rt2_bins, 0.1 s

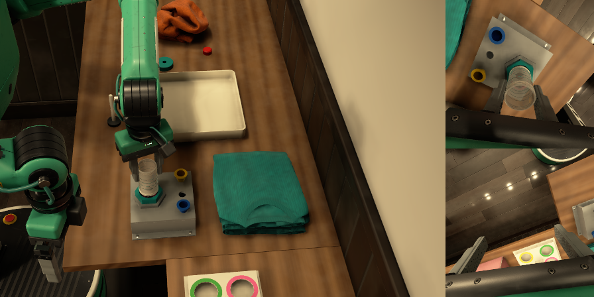R 464 -456 266, 0 0 -100, 0 100 0, 110. L 534 -160 130, 0 -1 -100, -84 -53 1, 42. Base. Camera 758 -985 1077, -5 69 -72, 99 11 3

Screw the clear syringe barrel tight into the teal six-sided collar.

0 128 128 128 128 128 128 0 128 128 126 128 128 128 171 128 128 128
